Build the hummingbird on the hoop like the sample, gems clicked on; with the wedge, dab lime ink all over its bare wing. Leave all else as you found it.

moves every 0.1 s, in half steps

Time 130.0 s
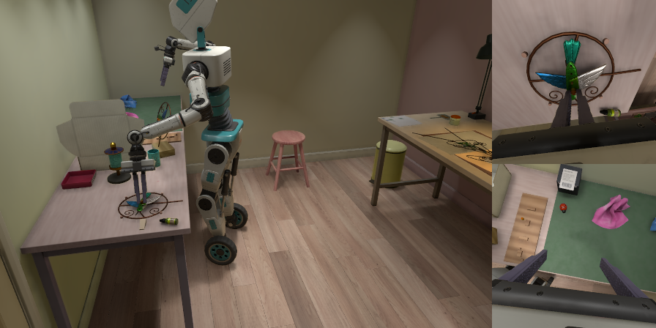C525 R354628827467594492476500597128e429583884 L384691561508590458598500518013e445610618

L502490500
L502488500
hold
hold
hold
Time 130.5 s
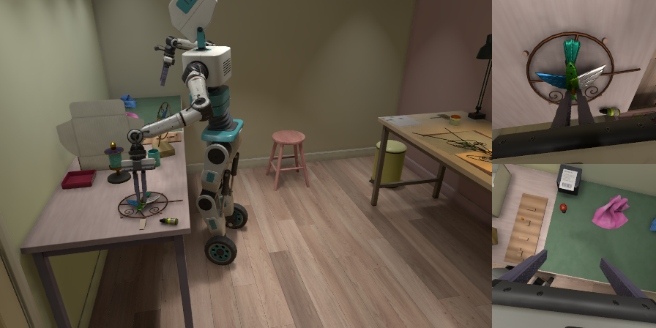C525 R354628827467594492476500597128e429583884 L384690561507591458598500518013e446609618

L502500500
L502504500500500500512
L502504500
hold
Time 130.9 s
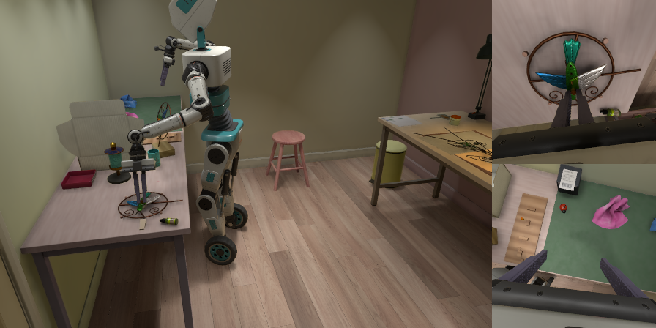C525 R354628827467594492476500597128e429583884 L384691561507591458598500518013e446609618

hold
L500498502
L498478502e504502502
L496454504e506496500
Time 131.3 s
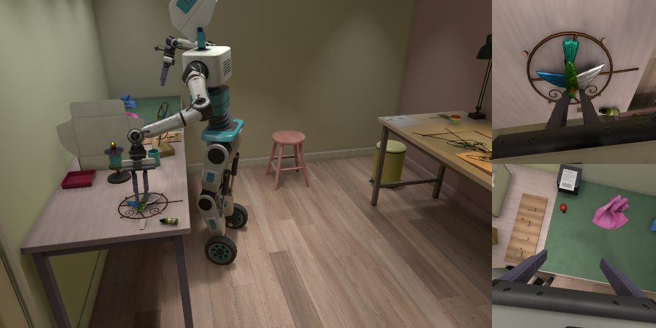C525 R354628827467594492476500597128e429583884 L384689561508591458598500518025e446610618

L480424514e500488496
L462404525498502500500e488484492
L441398539494504504500e484484492
L429400547490506508500e476482490
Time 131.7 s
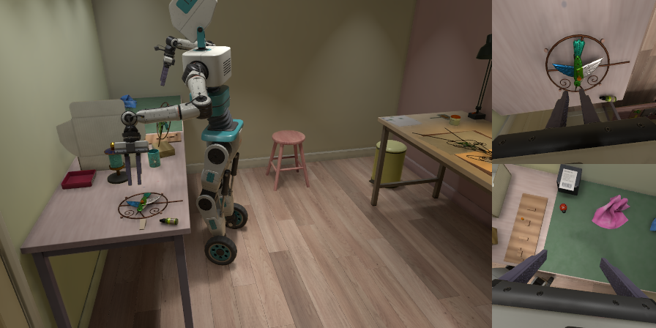C525 R354628827467594492476500597128e429583884 L376669567505590456599502516025e445607617

L421402549486508514500e476488492
L419402549484510520500e478492494
L417402547482514524500e482496496
L417402547482518528500e484496496
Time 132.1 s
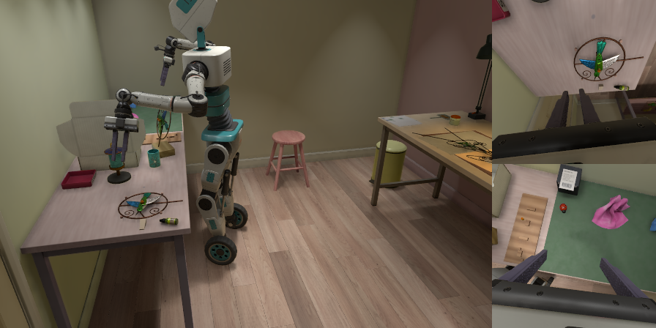C525 R354628827467594492476500597128e429583884 L359647578489583446598518507025e441605616

L413400549484520532500e486496496
L413400549483522534500e482500498
L413402551487522536500e478498498
L413404557491522534500e470496496
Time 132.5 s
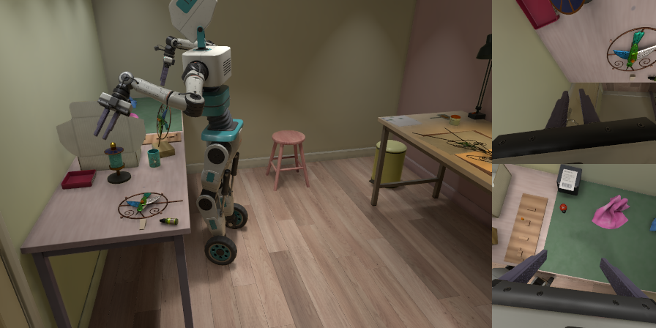C525 R354628827467594492476500597128e429583884 L340625589460570441590542488025e436604615

L413408563496520530500
L415412569502520528500
L419418577506518522500
L423424583508516516500
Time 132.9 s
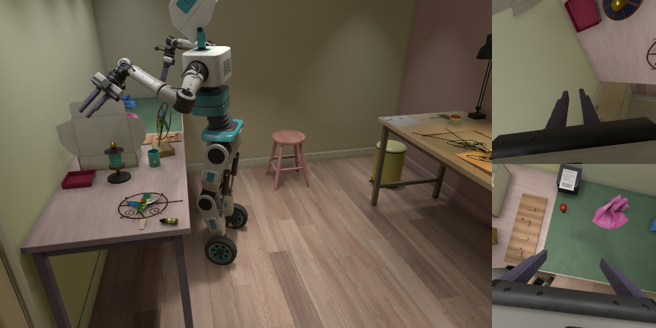C525 R354628827467594492476500597128e429583884 L322606604439560448577559476025e426598613

L425432593512516514500
L426440601514516512500
L432450607516514510500
L436464615518514508500
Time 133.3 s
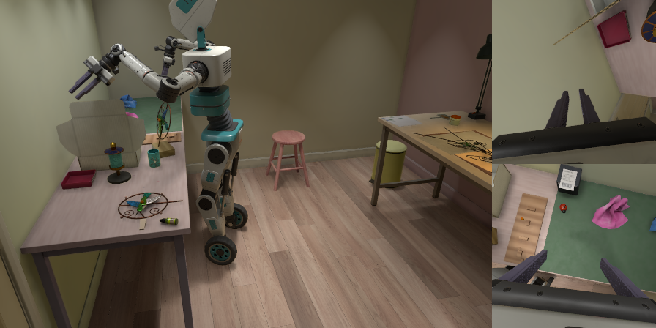C525 R354628827467594492476500597128e429583884 L306592626428558462569568475025e410586615

L442480623518516508500
L450494627518516508500e452458519
L462514629520514508500
L472530628520514506500
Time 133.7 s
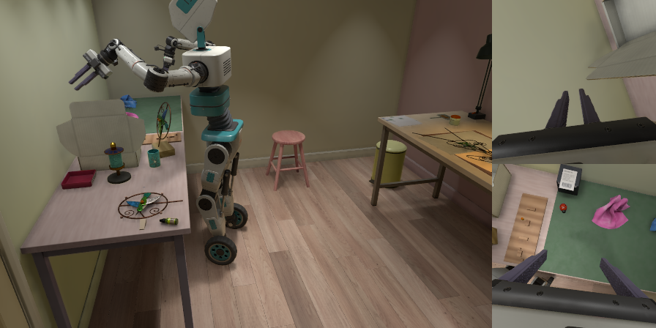C525 R354628827467594492476500597128e429583884 L295591654422558478562575478025e398577619

L484552626518514504500
L496564620518514502500
L506576612516512496500
L516582604514508490500e456486529
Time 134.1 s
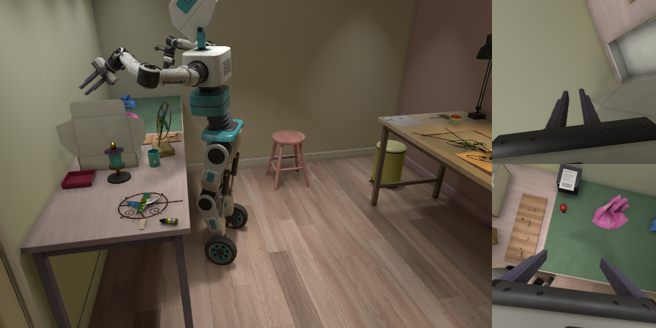C525 R354628827467594492476500597128e429583884 L294604680420560493560578482025e390575624

L529590598510502482500
L539594591506496474500
L547602583501492464500
L553602575495488456500
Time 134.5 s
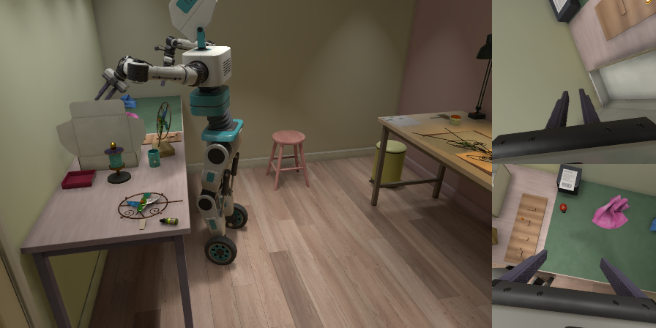C525 R354628827467594492476500597128e429583884 L302625701433574494574566487025e375571635

L559602573489484450500e414484605
L559602573485482448500e416496623
L557602573481482448500e424516631
L555600573479482450500e436534637
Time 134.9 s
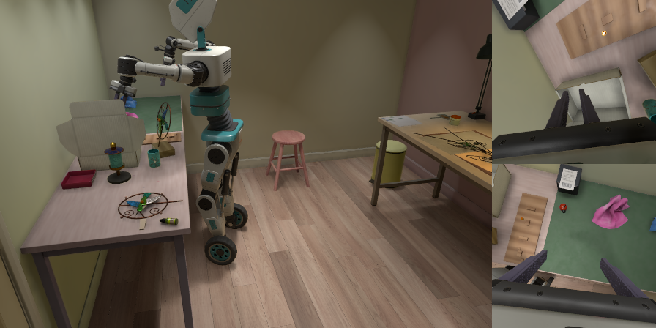C525 R354628827467594492476500597128e429583884 L315648716467592477595532493025e357571661

L553598573479484458500e450550641
L549596573481486464500e466564638
L543592571484490474500
L537588567488494484500
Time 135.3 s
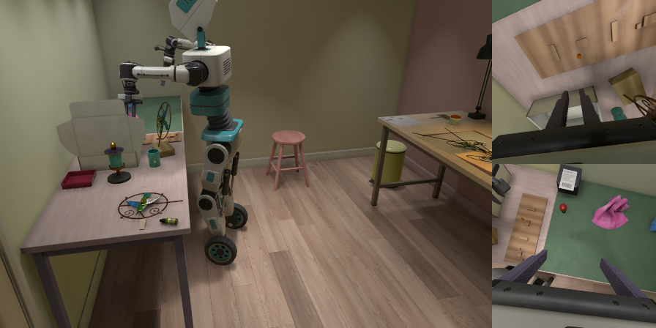C525 R354628827467594492476500597128e429582884 L326669732497592461600503501025e350584691

L525574550494498492500
L515558534
L508548520
L504540510
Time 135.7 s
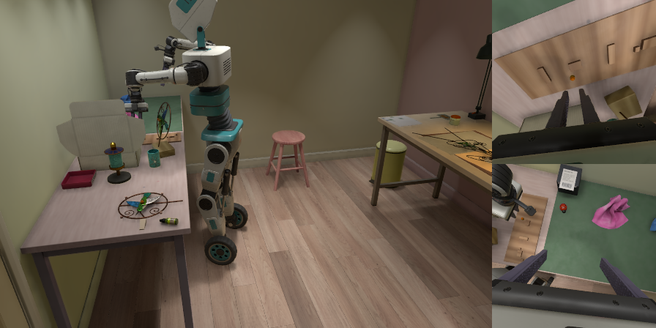C525 R354628827467594492476500597128e429582884 L330683740501591458600500502025e351595703

L500524504
hold
L498500500500500500500
hold
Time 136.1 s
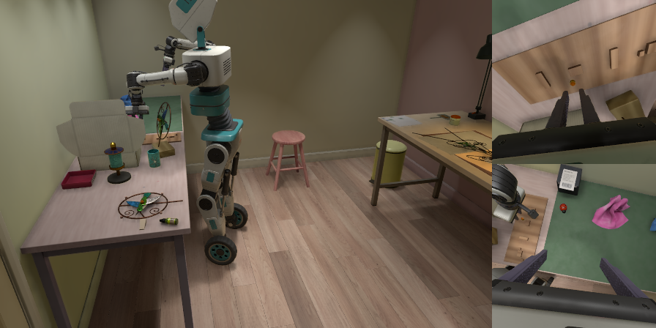C525 R354628827467594492476500597128e429583884 L330686741501591458600500503025e351597703

hold
L500516502
L500534500e504514508
L500538500e504516510
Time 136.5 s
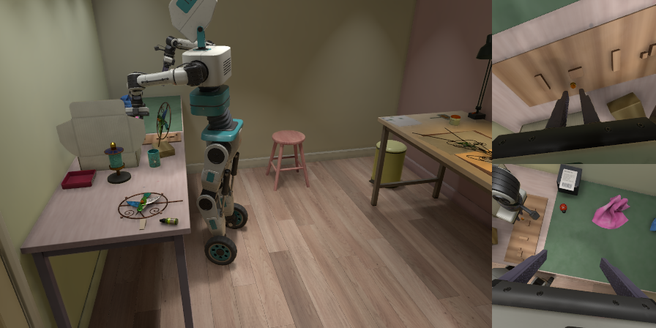C525 R354628827467594492476500597128e429583884 L330690741501591458600500503025e352599704

L500530500500500500475
L500518500
hold
hold
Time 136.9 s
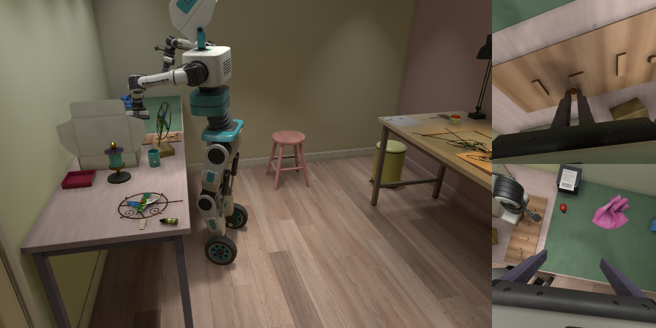C525 R354628827467594492476500597128e429583884 L330694741501591458600500503014e352601706

hold
hold
L500496500
L500478500
L500454496
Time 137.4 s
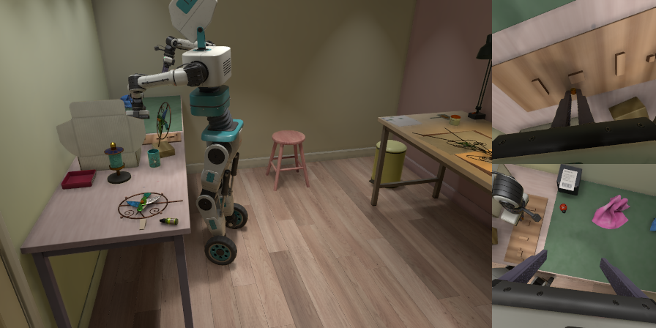C525 R354628827467594492476500597128e429583884 L330692741501591458600500502013e352600705

L492424480
L485402460502500502500e487434446
Re500500500 L477396440504502506500e491424418
L471400426508504510500e502424398
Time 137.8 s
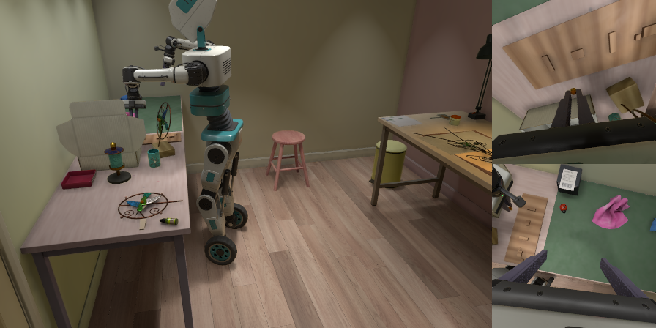C525 R354628827467594492476500597128e429583884 L327673733498592460600503501013e350587692

L465402421512506518500
L463402423514510526500
L461402425515512534500
L459400425515514538500
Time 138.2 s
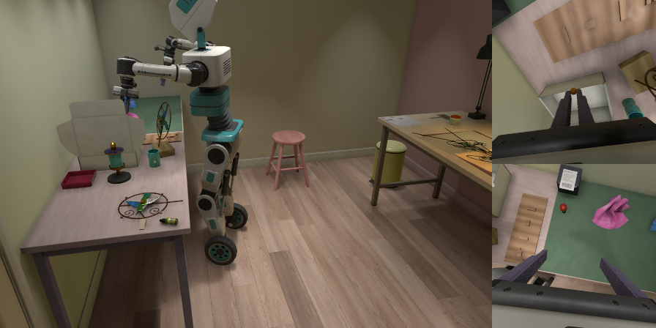C525 R354628827467594492476500597128e429583884 L319651716477593471597523496013e356572665

L453398425515516542500
L449400427513516544500e576480389
L445400427509516544500
L443400427505514542500
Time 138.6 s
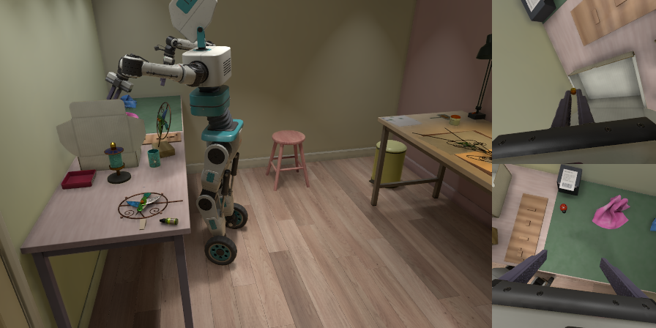C525 R354628827467594492476500597128e429583884 L308628700445582486584554488013e372568640

L445402423501510538500
L449402417499508534500
L459406409496504530500
L472412400490500524500
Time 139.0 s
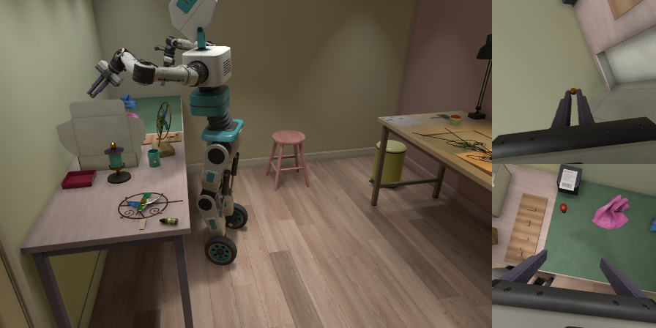C525 R354628827467594492476500597128e429583884 L297607682425565490566573483013e387573625

L484420394486496516500
L494430386486492508500
L504446376484490502500
L512464370482488498500
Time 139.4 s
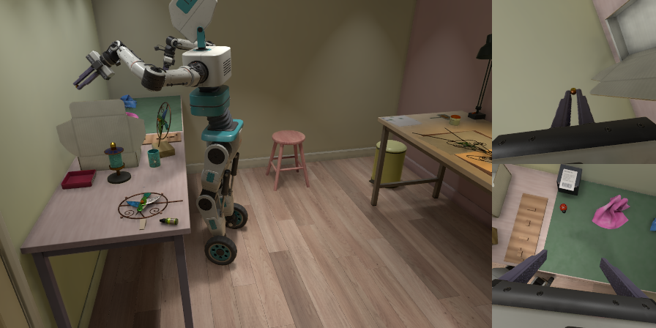C525 R354628827467594492476500597128e429583884 L295592657421558481561576478013e398578619

L520494368480484496500
L528520370480484494500
L536544379484484490500
L546562389486484486500
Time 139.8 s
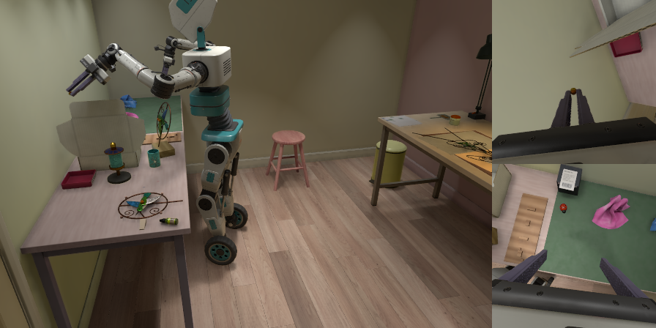C525 R354628827467594492476500597128e429583884 L301595629427559464568569475013e408585615

L554574397488482482500
Re500500502 L561580405490482478500e540536493
L571584413494480474500e538532497
L577586421498480470500e534530499
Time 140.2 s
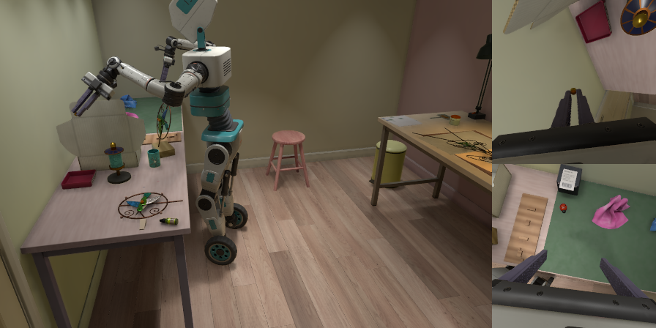C525 R354628827467594492476500597128e429583884 L314612607443566451581555481013e418593613

L581588429500480468500
L585590435503478466500
L591590441507478466500
L593590445508480468500
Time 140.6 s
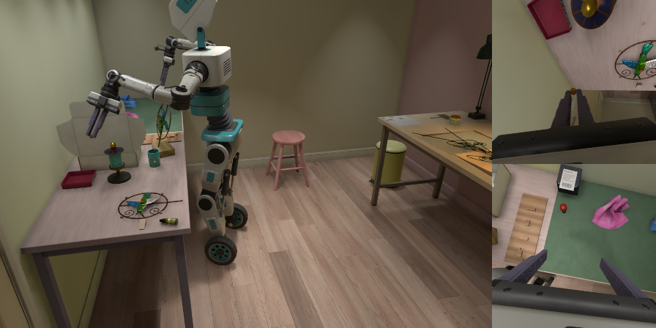C525 R354628827467594492476500597128e429583884 L333632592469578446594534495013e425597613

L595590449510482470500e532518502
L595590455512484472500e530522504
L593588457512486476500
L593588457512486478500
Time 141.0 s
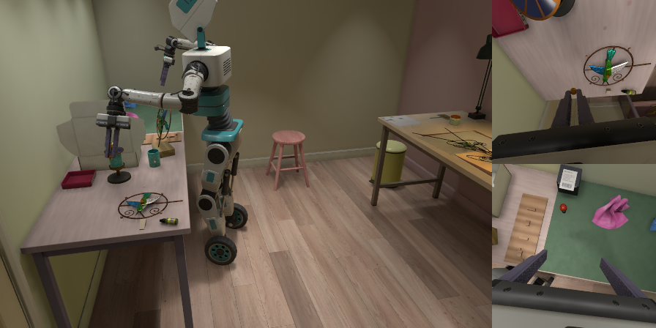C525 R354628827467594492476500597128e429583884 L354652582493587451599513509013e433601614

L593588457512488482500
L589588457510492488500e546520511
L585586459506494492500e548524513
L577580463504496494500e542520513
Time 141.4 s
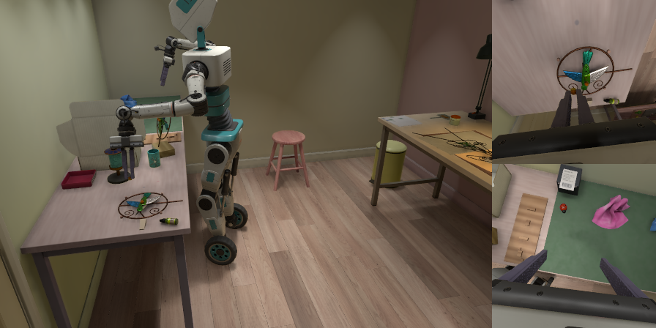C525 R354628827467594492476500597128e429583884 L373671572506590457599501517013e443604616

L558568471e530514510
L536554481e520510508
L520546488e508508504
L512538494e502506502
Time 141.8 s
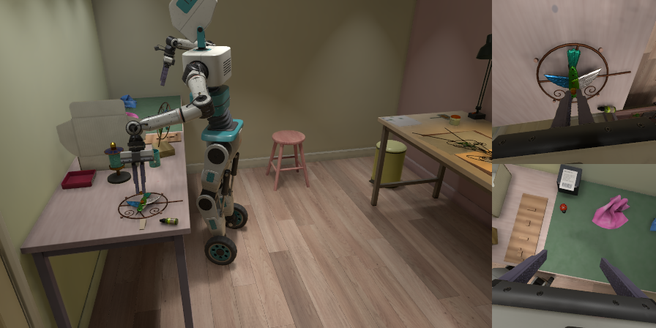C525 R354628827467594492476500597128e429583884 L383685567508591458598500518013e447607618

L504522498
hold
hold
hold
L500500500
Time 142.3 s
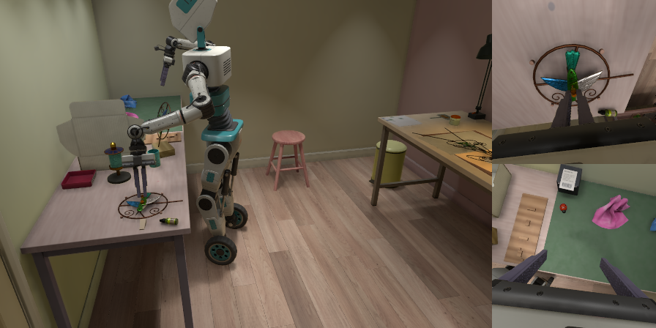C525 R354628827467594492476500597128e429583884 L383687567508590458598500518013e447607618

hold
L500508500
L500516500
L498518500
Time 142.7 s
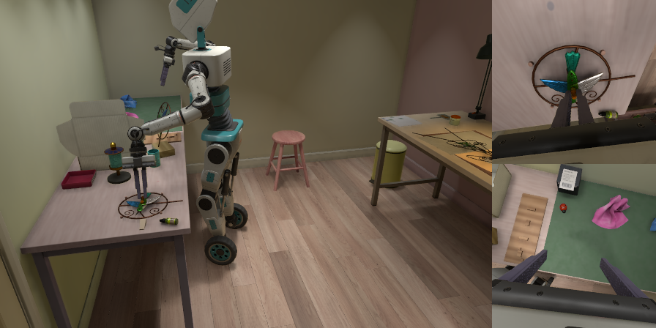C525 R354628827467594492476500597128e429583884 L383690567508590458598500518013e447607618

L500518502
L502522502
L502524500502500500500
L502526500
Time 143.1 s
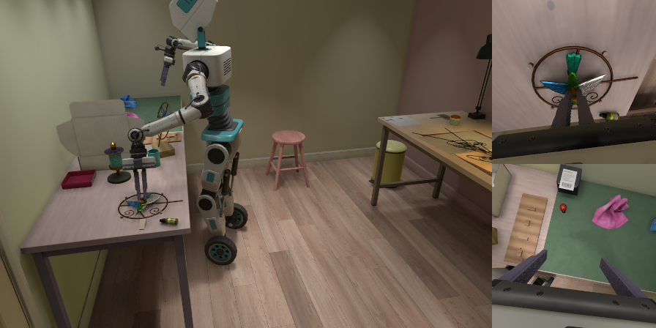C525 R355628828466594492476500597128e429583884 L383691567507590457598500518013e446607617

L502524500
L502516502e502508502
L502506502e508508504
L502498502
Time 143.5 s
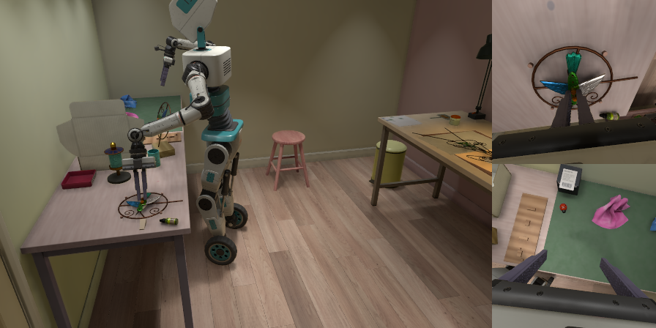C525 R354628827467594492476500597128e429583884 L383691567507590458598500518013e446608618

L502490502
hold
hold
hold
L502500502
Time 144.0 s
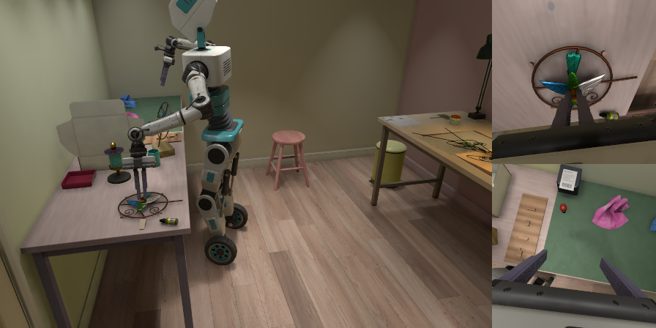C525 R354628827467594492476500597128e429583884 L383690567507591458598500518013e447608618

L502502502500500498512
L502502502
hold
hold
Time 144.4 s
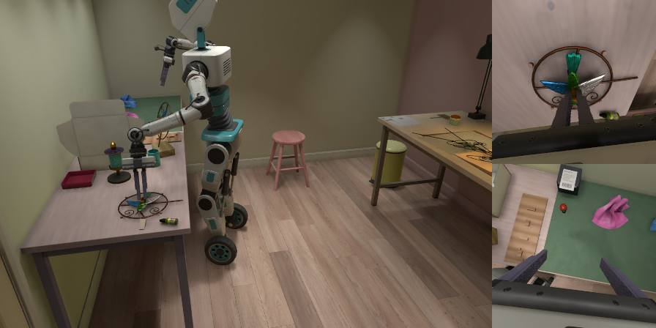C525 R354628827467594492476500597128e429583884 L383690567508590458598500518017e446607618

hold
hold
R500500498500502500460 L500498498
R500496486498510500460 L500484498
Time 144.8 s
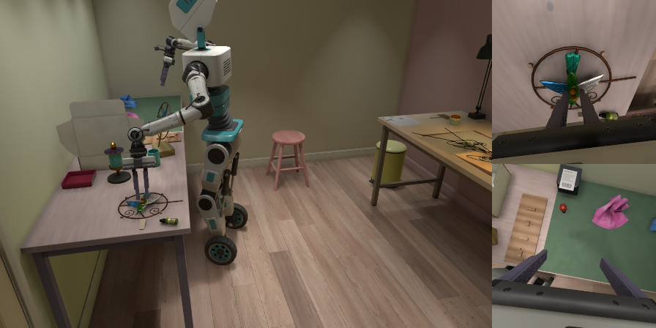C525 R354628827467594492477500597128e429583884 L383690567508591458598500518025e446607618

R500490474494522498460 L498464502
R499488464488542496500 L496442516502498502500e514494502
R499488460484558496460 L493430534506492504500e516498504
R501486458482566498460 L487442560512482506500e502504502
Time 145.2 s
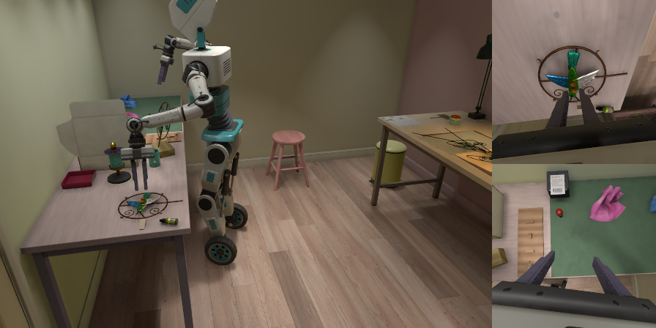C525 R354625820467594495506508599088e421580881 L382679571507591460598501520025e449606618

R501484458482568498460 L481458582520472508500e492508500
R499486458480568498460 L479466592522468510500e486508498
R499486458480568498460 L477468594522466508500e484510498
R501486458480568498471 L479470592522466506500e480498494
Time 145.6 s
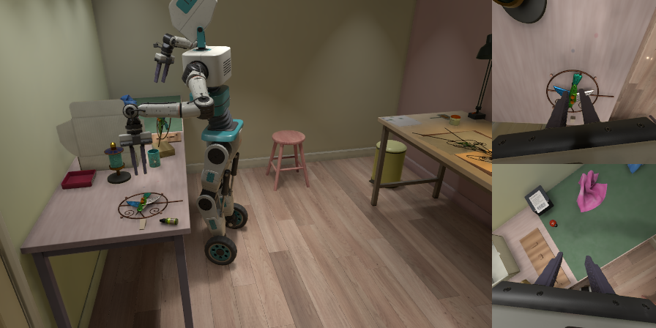C525 R354622810466594499555521581048e411576876 L378670590508597476591503542025e447608618

R501486458482568500500 L479472586522470506500e484476490
R501486458482568502500 L485480566516478502500e490470490
R501486460480568502500 L489486544510488500500e488478492
R499486458480568502500 L494494522
